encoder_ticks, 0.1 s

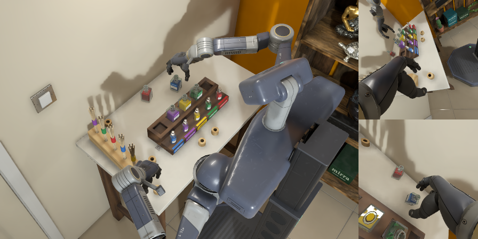R joints 51 95 -94 93 71 -57 42, 573 -215 146, -1 -1 -100, 99 13 -1, 67, tips 15 5 124, 24 87 126, 7 88 126, -10 40 64, -22 40 58. L joints 98 86 -87 121 118 -73 -56, 304 259 147, 0 1 -100, -26 97 1, 55, tips 15 -12 125, 24 -82 126, 6 -82 125, -10 -40 66, -22 -39 59. Torso joints 532. Base. Camera -169 692 1382, 38 -47 -80, -77 -64 1
2634,3128,978,3111,2851,1404,2529,67,15,5,124,24,87,126,7,88,126,-10,40,64,-22,40,58,3164,3027,1060,3421,3389,1222,1410,55,15,-12,125,24,-82,126,6,-82,125,-10,-40,66,-22,-39,59,532,0,0,2048

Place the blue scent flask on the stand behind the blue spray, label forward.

2624,3086,961,3008,2893,1461,2384,67,15,6,124,24,88,125,7,88,126,-10,40,66,-21,40,59,3166,3026,1058,3422,3388,1222,1409,56,15,-11,125,24,-82,126,6,-81,125,-10,-41,66,-22,-39,59,532,0,0,2048
